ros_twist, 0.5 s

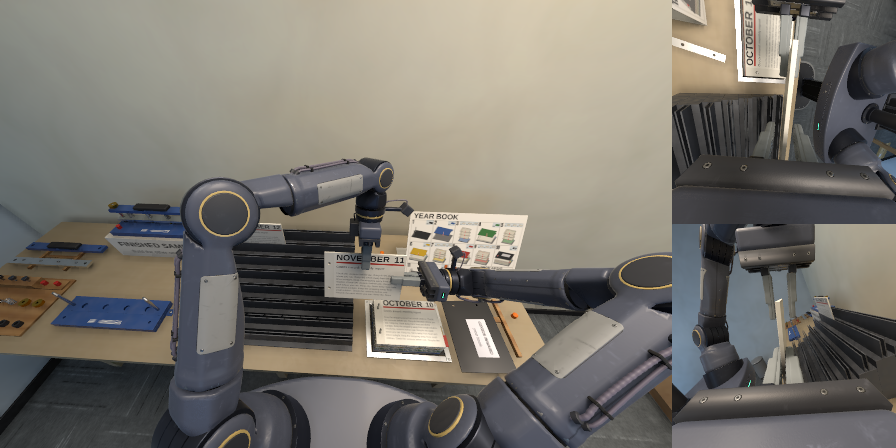R 387 -136 1071, 0 100 1, 94 0 -34, 5. L 405 -54 1118, -34 1 -94, -94 0 34, 26. Base. Camera 55 3 1595, 71 4 -70, 5 -100 0

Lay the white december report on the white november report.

right_twist: {linear: {x: -0.019, y: -0.040, z: -0.051}, angular: {x: -0.02, y: 0.19, z: -0.01}}
right_gripper: {position: 0.000}
left_twist: {linear: {x: 0.034, y: 0.027, z: 0.060}, angular: {x: -0.01, y: -0.03, z: 0.00}}
left_gripper: {position: 0.026}
cmd_vel: {linear: {x: 0.000, y: 0.000}, angular: {z: 0.000}}
